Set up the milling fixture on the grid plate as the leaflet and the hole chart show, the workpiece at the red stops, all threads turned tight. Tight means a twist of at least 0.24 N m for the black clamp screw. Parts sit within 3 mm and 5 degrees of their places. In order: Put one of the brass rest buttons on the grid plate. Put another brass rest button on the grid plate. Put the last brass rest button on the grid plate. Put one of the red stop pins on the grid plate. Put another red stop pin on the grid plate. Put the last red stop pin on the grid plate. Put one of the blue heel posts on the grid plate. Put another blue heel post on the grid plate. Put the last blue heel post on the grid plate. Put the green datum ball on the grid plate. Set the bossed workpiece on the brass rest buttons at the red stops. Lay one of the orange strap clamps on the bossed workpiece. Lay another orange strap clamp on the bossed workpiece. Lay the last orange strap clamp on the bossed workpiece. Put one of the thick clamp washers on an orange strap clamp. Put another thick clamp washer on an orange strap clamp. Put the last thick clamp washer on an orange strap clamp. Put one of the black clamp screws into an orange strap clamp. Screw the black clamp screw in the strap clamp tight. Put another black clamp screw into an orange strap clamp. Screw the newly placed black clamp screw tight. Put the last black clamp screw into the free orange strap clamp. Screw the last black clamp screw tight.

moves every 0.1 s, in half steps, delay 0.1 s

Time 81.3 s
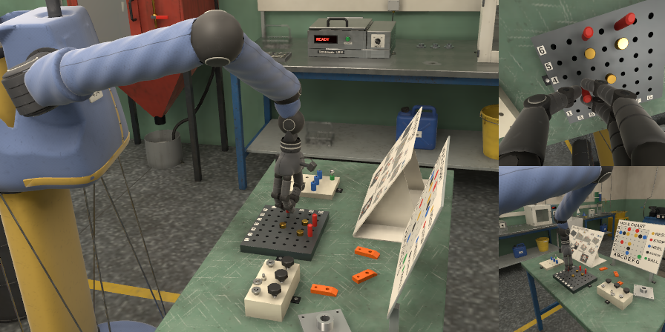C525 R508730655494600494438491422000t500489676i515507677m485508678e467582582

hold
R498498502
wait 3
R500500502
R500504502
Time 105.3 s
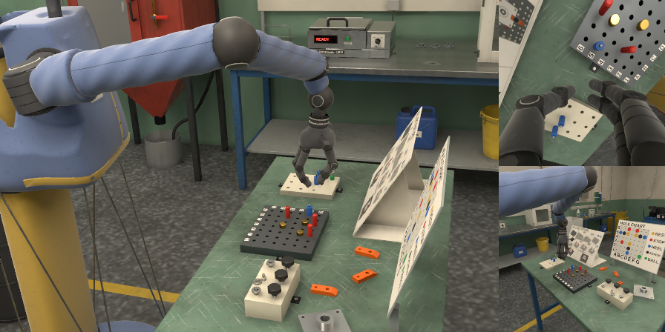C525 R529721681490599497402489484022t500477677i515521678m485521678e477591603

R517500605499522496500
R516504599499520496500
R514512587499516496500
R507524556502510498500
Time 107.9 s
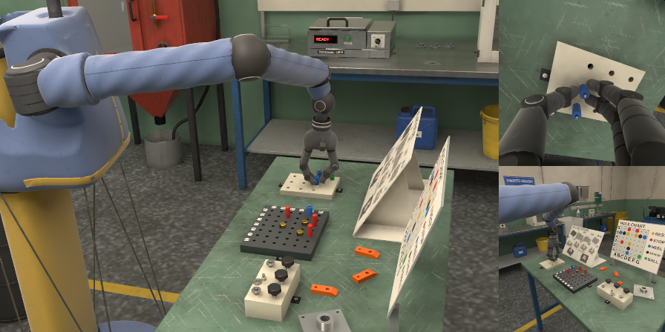C525 R535735711492600499401492507009t500484677i515516678m485515678e482607629

Rt500501499i500499500
Rt500505498i500499499m500497499
Rt500508497i500497498m500495498
hold
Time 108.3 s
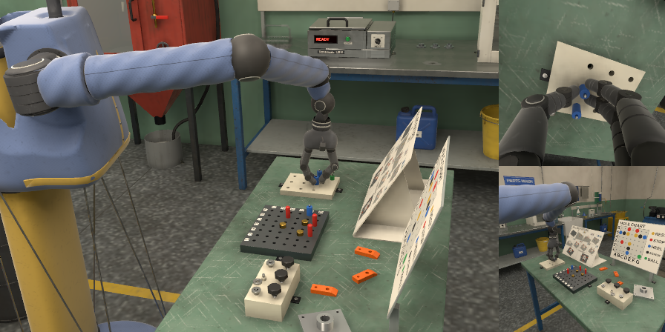C525 R535735711492600499401492507007t500485676i515514678m485515678e482607629

Ri500496499
Rt500506498m500494498
hold
hold
R496490503500498500500
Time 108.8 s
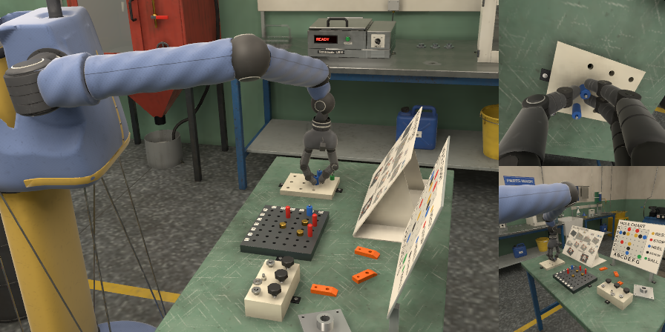C525 R535735711492600499401492507005t500486676i515513678m485514678e482607629

R496478503t500507497
R498468502
R498464500
R495448493
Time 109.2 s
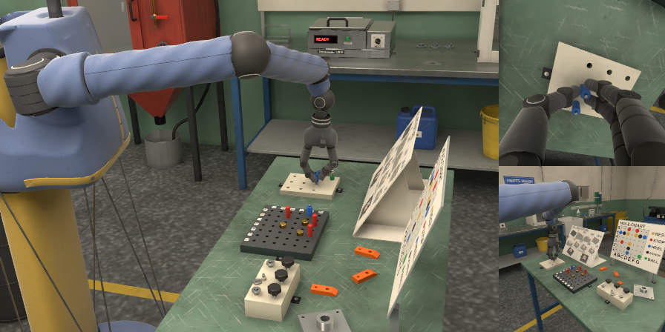C525 R535732711492600499400492506005t500487676i515513678m485514678e482605628

R492436477
R485448446
R478468416e487474417
R474484405502500502500e485486409
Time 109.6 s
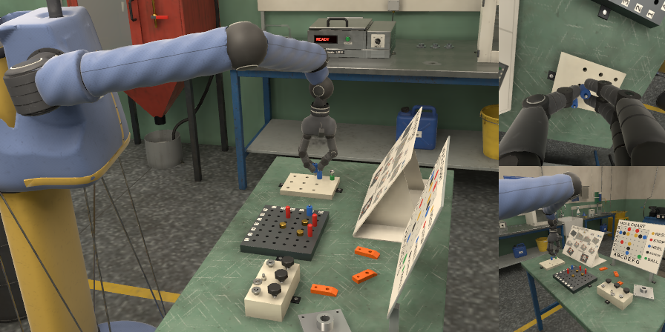C525 R533721705493600499400493506005t500487676i515513678m485514678e480597620

R472492403e481488408
R472498403
R472498403
R472498403
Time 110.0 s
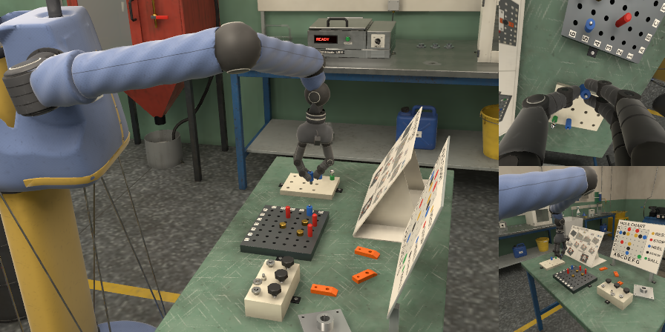C525 R528719683492600500400492506005t500487676i515513678m485514678e476593599

R474498401
R474496403
R472496403e466492427
R472496405e462490427
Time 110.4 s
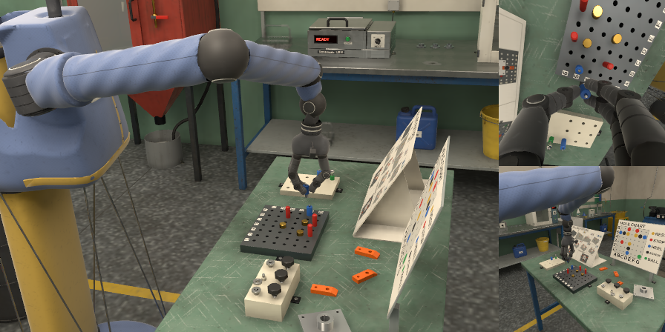C525 R522719661492600500400492506005t500487676i515513678m485514678e469592579

R472496403e460496426
R472498401e458500428
R474498403e454500426
R474498403e452502429
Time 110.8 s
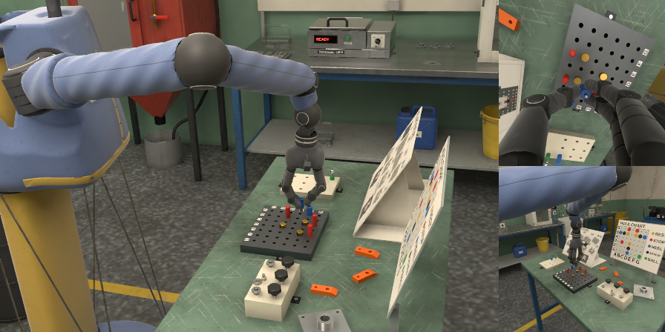C525 R516719639492600500400492506005t500487676i515513678m485514678e459590562

R474500405e453502435
R475518419e463512449
R482534438
R491536467
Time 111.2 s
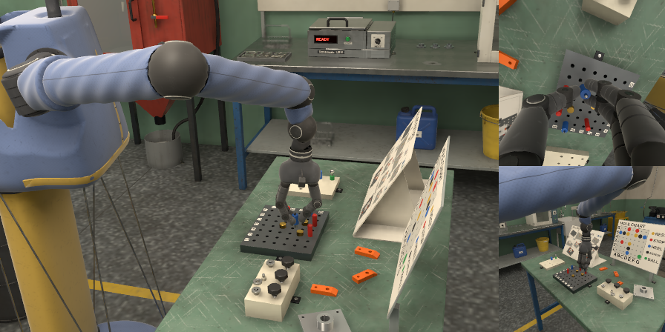C525 R511721619492600501400492506005t500487676i515513678m485514678e448590547

R496532490
R498516502
hold
hold
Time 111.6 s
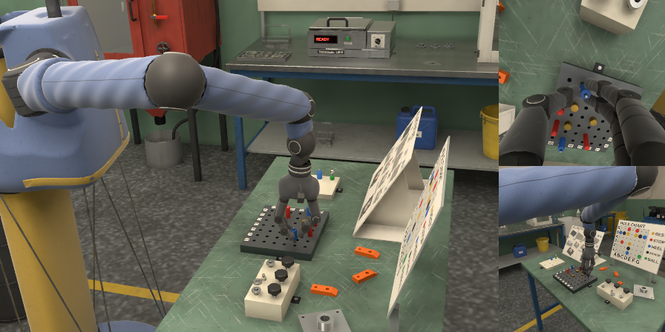C525 R510728614492600500401492506005t500487676i515513678m485514678e447594545

hold
R498498502
hold
hold
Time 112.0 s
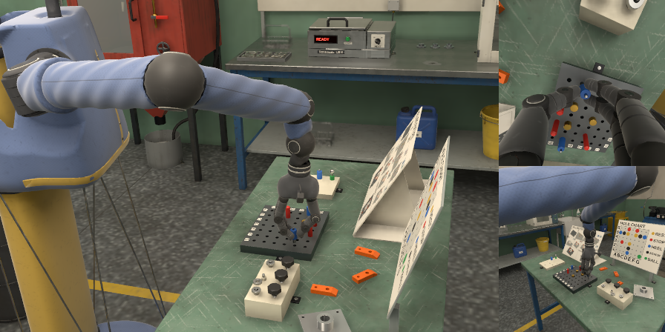C525 R510728614492600500401492506005t500487676i515513678m485514678e447594544

hold
hold
R498500502
R500506500
R500508500500500502500
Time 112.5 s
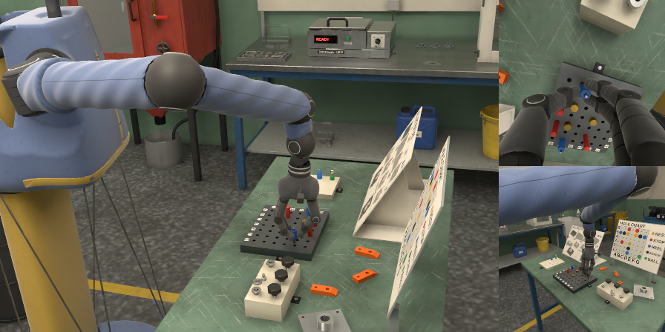C525 R510729614492600500401492506005t500487676i515513678m485514678e447595545

R498508502
R498508502498500502500t500506498i500496498m500493497
R498508502498500502500
R500508502501500504500
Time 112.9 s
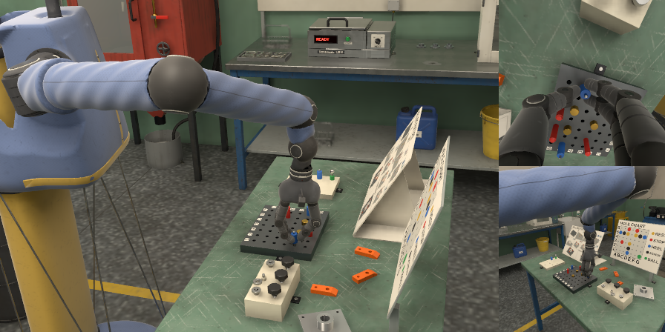C525 R510731614490599500401490506005t500486676i515513677m485514678e449596545

R500508502
R500508502500500502500
R498506502
R498504502
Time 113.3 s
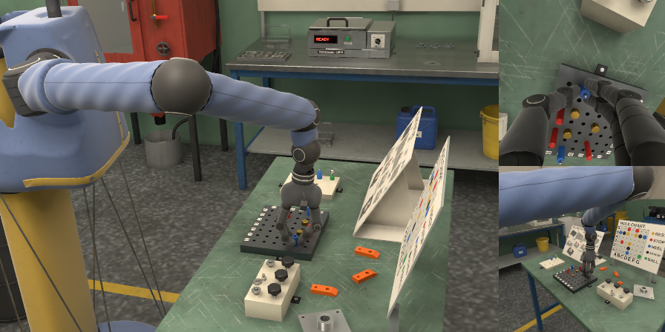C525 R511734614488599501401488506005t500486676i515513677m485514677e450598547

hold
R498496502
hold
hold
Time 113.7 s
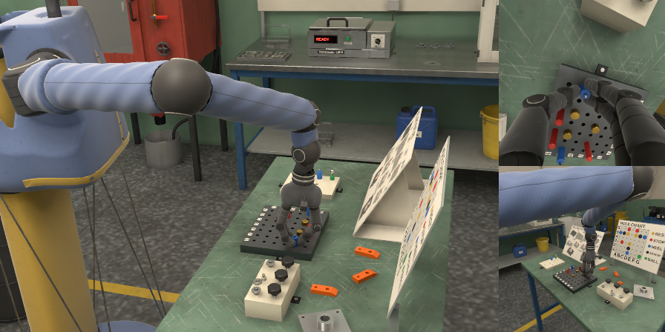C525 R511734614488599501401488506005t500487676i515513677m485514677e450598547

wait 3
Rt500505498i500497499m500495498
Rt500502499i500499499m500498499
Rt500499500i500501500m500501500
Rt500498500i500502500m500502500
Rt500497500i500503500m500503500
Rt500496500i500504500m500504500
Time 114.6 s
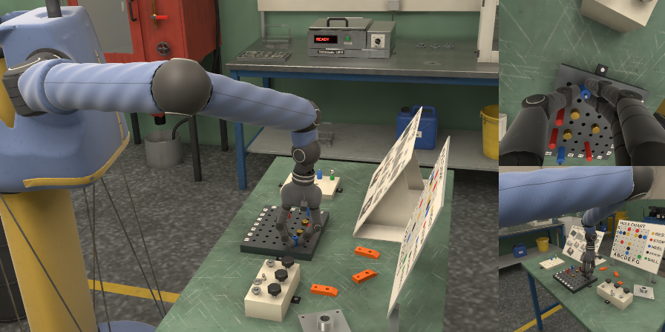C525 R511734614488599501401488506008t500485677i515514677m485516678e450598547

Rt500495500i500506500m500505500
Rt500496500i500505501
Ri500502501m500501500
R498488502
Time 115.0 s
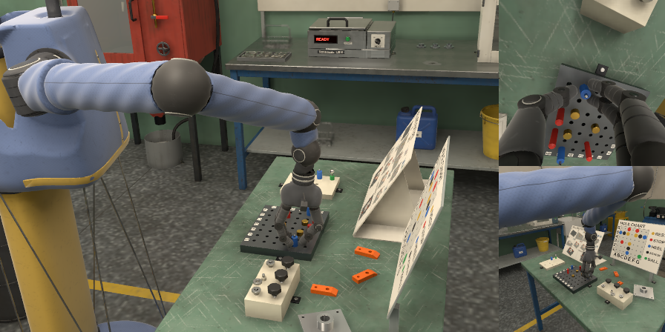C525 R511734614488599501401488506018t500480677i515520677m485521678e450598547

R498474502t500499500
R499462504500498500500
R500456510t500498500i500501500m500501500
R505452534500494500500
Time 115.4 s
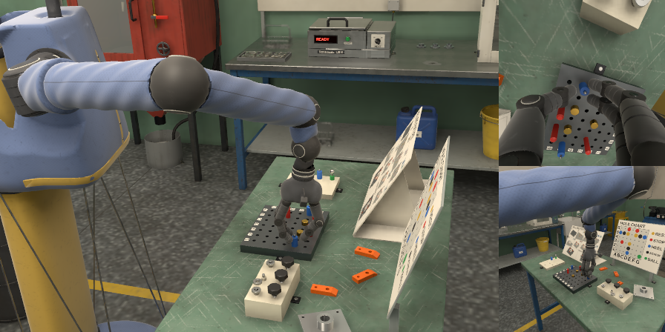C525 R511730614488599501401488505020t500479677i515520678m485520678e449596546

R514454561498490500500
R520470586498488500500e545486564
R525486601500486500500e551492575
R525496605500484498500e551500579
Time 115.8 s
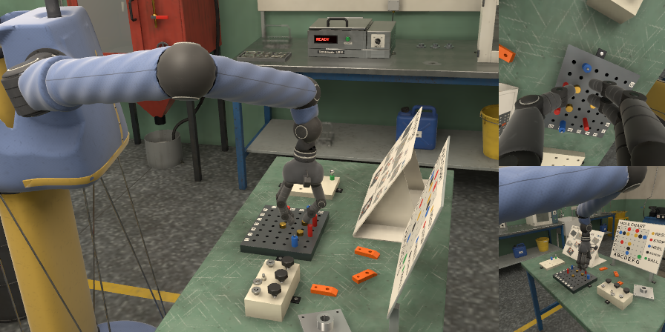C525 R514721626488599499401488499022t500477677i515521678m485521678e454591554

R525496603500484498500e550504581
R525496605500482498500e548504585
R523498604502482498500e544506586
R523498606502484498500
